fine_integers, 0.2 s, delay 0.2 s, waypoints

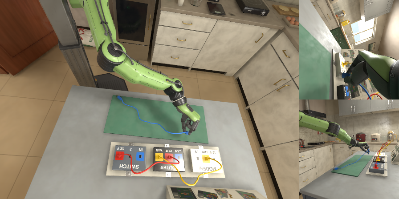R 319 -801 941, -26 -61 -75, 61 -70 37, 2, tips 15 32 125, 16 54 126, 7 45 63, -11 43 56. Base. Camera 13 -884 1538, 28 43 -86, 92 -36 12
31942,-80122,94108,24037,7288,-6085,228,1519,3218,12480,1619,5403,12608,673,4489,6300,-1070,4270,5617,0,0,0

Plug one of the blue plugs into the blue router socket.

26534,-84708,94161,20977,11268,-9896,0,1655,4482,12141,1839,4109,12142,673,4494,6295,-1073,4273,5609,-3,0,6
